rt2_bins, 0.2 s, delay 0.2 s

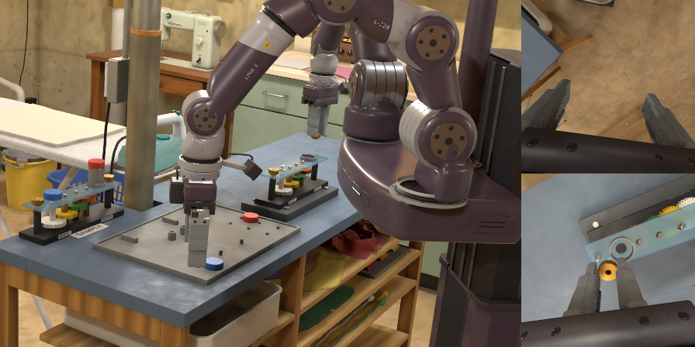R 78 -652 175, 1 2 -100, 75 66 2, 24. L 444 193 180, 0 0 -100, 0 100 0, 94. Base. Camera 551 1513 712, -15 -95 -29, -99 13 8

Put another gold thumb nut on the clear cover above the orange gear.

0 127 127 125 128 128 132 255 128 128 128 128 128 128 0 128 128 128
